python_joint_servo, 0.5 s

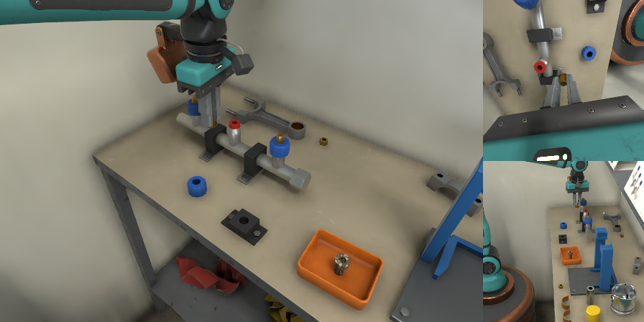R joints -1 -8 114 0 75 -87, 561 14 128, -1 1 -100, -100 2 1, 13. Camera 135 -295 478, 65 37 -66, 49 -87 -1
arm.servo_j([-0.025, -0.145, 1.983, 0.008, 1.306, -1.526])
arm.gripper.move(0.013)

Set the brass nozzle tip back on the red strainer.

arm.servo_j([0.026, -0.081, 1.918, -0.001, 1.302, -1.574])
arm.gripper.move(0.000)
